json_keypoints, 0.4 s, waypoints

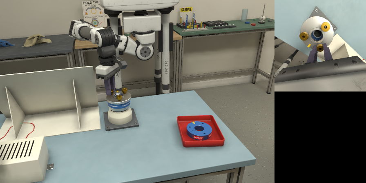R 633 -190 138, 0 0 -100, 84 -54 -1, 21. Base. Camera 1557 -156 588, -89 7 -45, 10 99 -4
{"arm": {"points": [633.4, -190.1, 258.3, 615.7, -178.8, 138.4, 650.1, -200.6, 138.2]}, "base": [0.0, 0.0, 0.000]}

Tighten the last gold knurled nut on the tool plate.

{"arm": {"points": [633.4, -190.0, 258.4, 607.5, -187.0, 138.6, 658.0, -192.4, 138.3]}}
